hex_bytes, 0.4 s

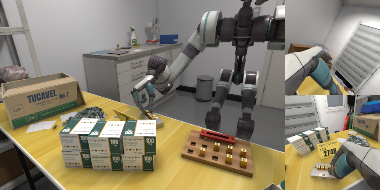R 3 348 702, 19 80 -57, -96 3 -29, 0, tips 22 43 153, 25 73 155, 9 56 79. L 405 -71 551, -81 44 -39, -36 15 92, 119, tips 21 14 152, 30 -130 154, 6 -130 154. Camera 396, -2 37 93, 100 5 0

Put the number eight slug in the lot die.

7F6806826800800800FFF8008008008008008008008008007FF7FF7FF801800800000800800800800800800800800800
